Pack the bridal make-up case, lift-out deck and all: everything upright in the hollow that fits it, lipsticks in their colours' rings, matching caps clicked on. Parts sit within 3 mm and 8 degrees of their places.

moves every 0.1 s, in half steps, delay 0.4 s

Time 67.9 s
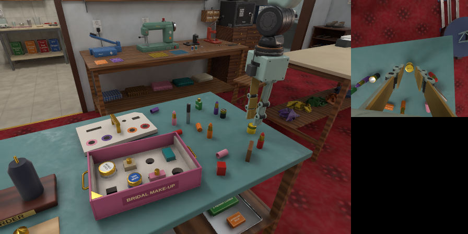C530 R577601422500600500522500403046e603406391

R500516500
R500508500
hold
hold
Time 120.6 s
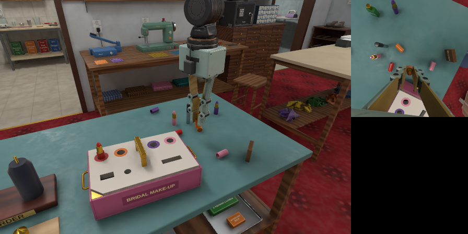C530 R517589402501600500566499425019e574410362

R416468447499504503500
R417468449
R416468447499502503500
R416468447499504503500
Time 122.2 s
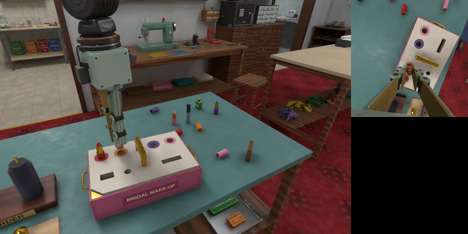C530 R460586367501600500560499420019e549431338

hold
R500504500
R500508500
R500510500
R500510500
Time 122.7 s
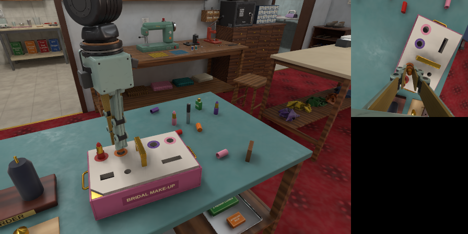C530 R460587367500600500560499420019e549431338

R500512500
R500512500
R500512500
R500512500
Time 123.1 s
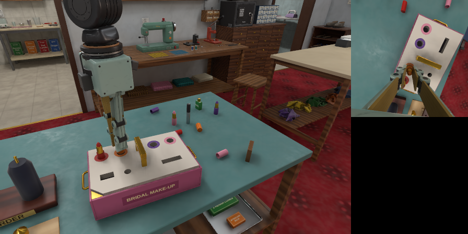C530 R460589367500600500560499420019e549432338

R500512500
R500510500
hold
hold
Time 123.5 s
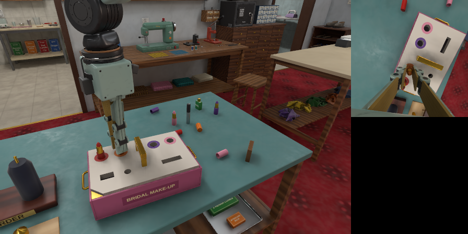C530 R460592367501600500560499420019e548434338

R500500500500500500510
hold
hold
hold
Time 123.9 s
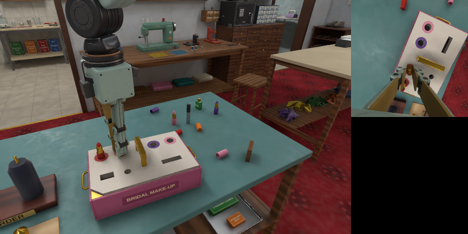C530 R460593367500600500560499420019e548434338

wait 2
R500484500
R500466500
R500444500
R503434501
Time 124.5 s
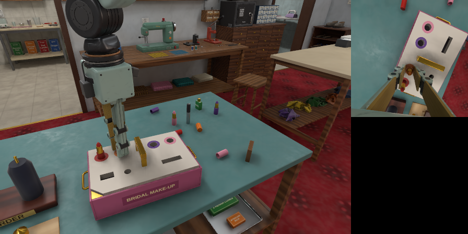C530 R460593367500600500560499420030e548435338

R509434509
R521448521
R540470545499502498500
R560486564499504498500
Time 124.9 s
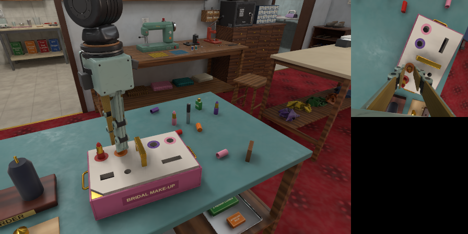C530 R460582367500600500560500420030e551428337

R571496577499504498500
R574504579499504498500
R573508580499504498500
R574510579499504498500
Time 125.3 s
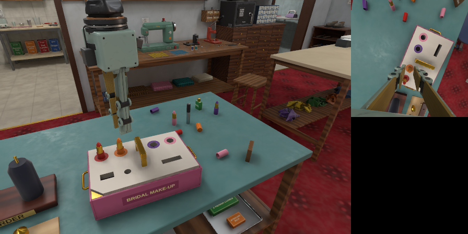C530 R467575374500600500559500420030e557419342

R574514579502504499500
R574516579502504499500
R574514579501504497500
R574512579501504497500
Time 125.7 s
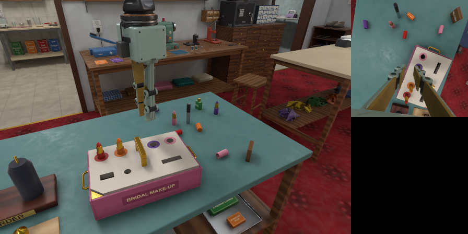C530 R485576393500600499557499418030e566415353

R574514579501504497500
R576514579502504499500
R573514580504504498500
R572512578504504498500
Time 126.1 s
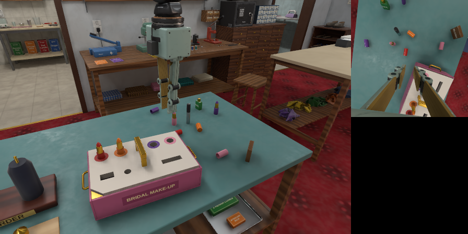C530 R501579410499600499554499416030e574413365

R574514578501504497500
R574516579501504497500
R574516579502504499500
R574516578502504499500
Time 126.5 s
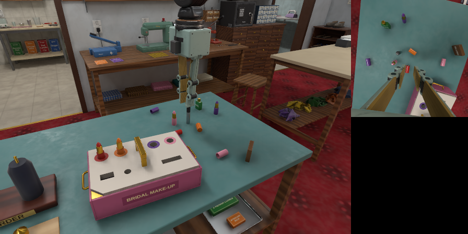C530 R517582427499600499552500414030e582413376

R571518577504504498500
R566522572
R558524559502502499500
R546524549502504499500
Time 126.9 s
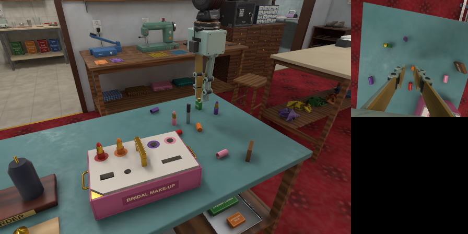C530 R533585444499600499549499413030e591415388

R528522531
R514520515
hold
hold
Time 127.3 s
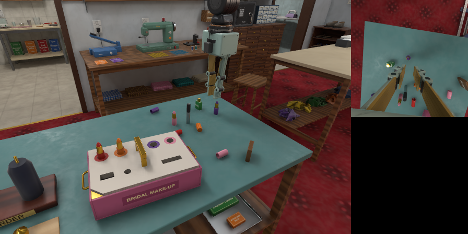C530 R546590458499600499547499412030e598419398

hold
R500500500
hold
hold
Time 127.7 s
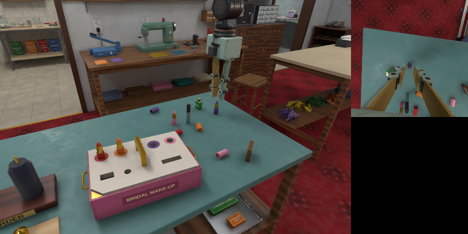C530 R548593460500600499547500412030e598421400

R500510500500500500504
R502524499
R502540499
R500548500
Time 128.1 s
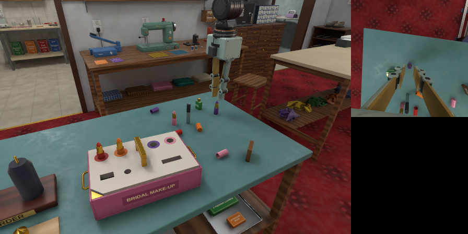C530 R548593460500600500547500412030e598420399

R500550500
R500546500
R500532500
R500522500
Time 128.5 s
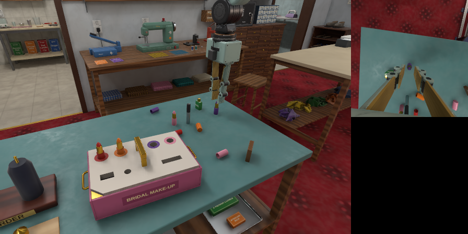C530 R548599460500600500547500412034e596426402

hold
R500502500
hold
hold
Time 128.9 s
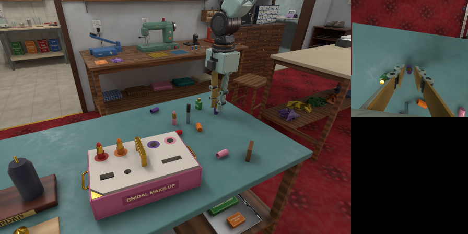C530 R548608460500600499547499412034e595431404

R500498500500500500479
hold
hold
hold
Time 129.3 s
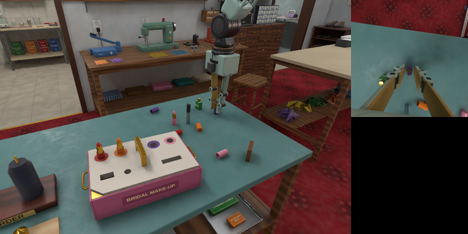C530 R548609460500600500547500412034e595431404

hold
hold
R500494500500500500492
R499480498
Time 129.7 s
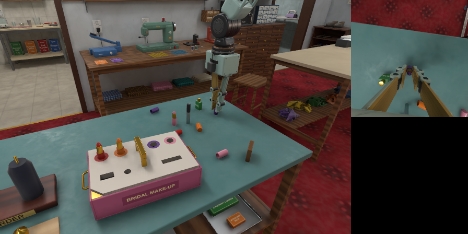C530 R548608460500600500547500412020e595431404

R491464487
R474452466
R457454443499502498500
R443460428499504498500
